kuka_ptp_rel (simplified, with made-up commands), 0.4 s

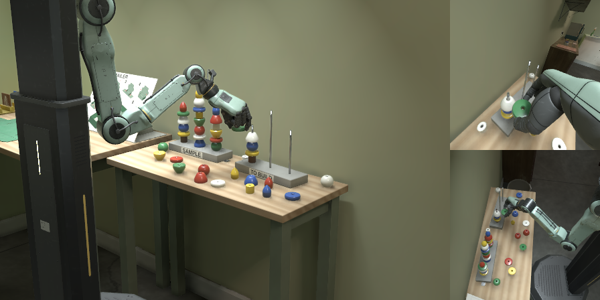R joints 27 0 124 -17 -84 59, 517 -259 187, 43 7 -90, 14 -99 -1, 30, tips 20 21 149, 20 85 150, 8 54 77, -13 51 68. Torso joints 677. Camera -1238 -1545 738, 76 59 -28, 61 -79 0

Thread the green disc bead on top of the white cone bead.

PTP_REL {A1 4.09, A2 5.02, A3 -1.65, A4 5.72, A5 -1.61, A6 -7.06}
GRIP(14.2)
